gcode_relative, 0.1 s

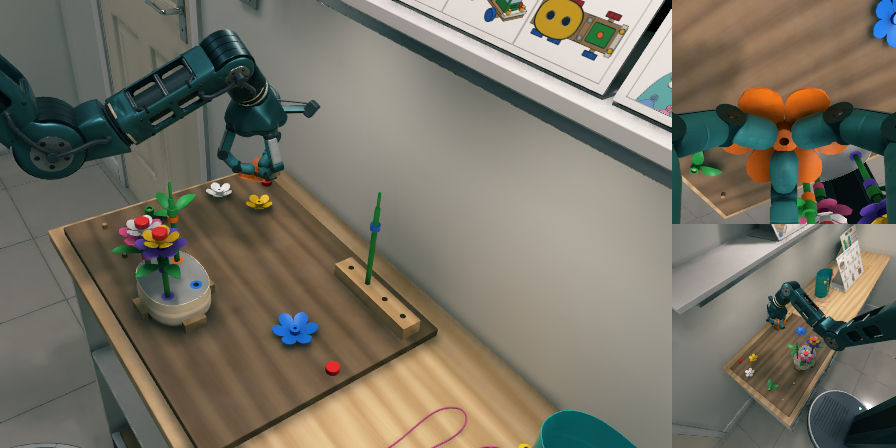R 573 -50 1037, 4 -3 -100, -85 -52 -1, 12, tips 0 -14 136, 13 7 136, -13 7 136. Base. Camera 119 -850 1634, 49 62 -61, 82 -58 7

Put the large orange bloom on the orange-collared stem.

G91 G1 X-20.1 Y6.1 Z5.4 A0.0 B0.1 C3.8 S0.0
